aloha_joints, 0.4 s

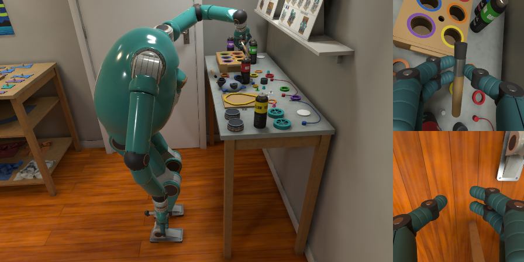R joints 8 35 -61 64 4 -28 -25, 41 -310 314, -1 -1 -100, -1 100 -1, 30, tips 0 -24 145, 12 23 147, -12 23 147. L joints 110 83 -77 109 -113 110 58, 523 428 1016, 19 64 -75, 93 12 35, 9, tips 0 14 144, 12 -12 146, -12 -12 146. Torso joints 413. Base. Camera 223 -1258 1435, 0 86 -51, 100 -3 -4
[1.918, 1.457, -1.349, 1.899, -1.976, 1.921, 1.018, 0.07, 0.000, 0.014, 0.144, 0.012, -0.012, 0.146, -0.012, -0.012, 0.146, 0.131, 0.613, -1.067, 1.121, 0.073, -0.483, -0.441, 0.23, 0.000, -0.024, 0.145, 0.012, 0.023, 0.147, -0.012, 0.023, 0.147, 0.413, 0.000, 0.000, 0.000]

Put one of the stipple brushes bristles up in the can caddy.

[1.877, 1.507, -1.468, 1.980, -2.232, 1.935, 0.865, 0.00, 0.000, -0.013, 0.129, 0.012, 0.011, 0.135, -0.012, 0.010, 0.135, 0.132, 0.612, -1.068, 1.116, 0.075, -0.481, -0.442, 0.23, 0.000, -0.024, 0.146, 0.012, 0.023, 0.147, -0.012, 0.023, 0.147, 0.413, 0.000, 0.000, 0.000]
